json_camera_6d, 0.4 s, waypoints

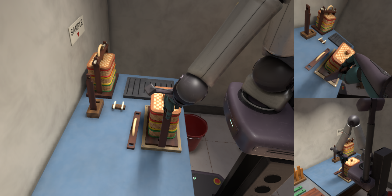R 75 57 704, -10 76 64, -1 -64 76, 7, tips 15 36 125, 21 59 126, 3 58 124, -10 40 66, -22 39 60. Base. Camera 717, 6 -77 -63
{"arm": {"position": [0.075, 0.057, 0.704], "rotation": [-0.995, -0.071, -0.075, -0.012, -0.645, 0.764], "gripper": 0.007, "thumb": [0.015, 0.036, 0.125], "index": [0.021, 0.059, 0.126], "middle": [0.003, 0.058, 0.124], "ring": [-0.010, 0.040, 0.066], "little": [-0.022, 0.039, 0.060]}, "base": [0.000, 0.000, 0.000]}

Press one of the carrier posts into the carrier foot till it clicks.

{"arm": {"position": [0.077, 0.034, 0.733], "rotation": [-0.995, -0.082, -0.065, 0.001, -0.629, 0.778], "gripper": 0.000, "thumb": [0.014, 0.052, 0.120], "index": [0.021, 0.052, 0.124], "middle": [0.004, 0.051, 0.121], "ring": [-0.011, 0.040, 0.066], "little": [-0.021, 0.039, 0.060]}, "base": [0.000, 0.000, 0.000]}
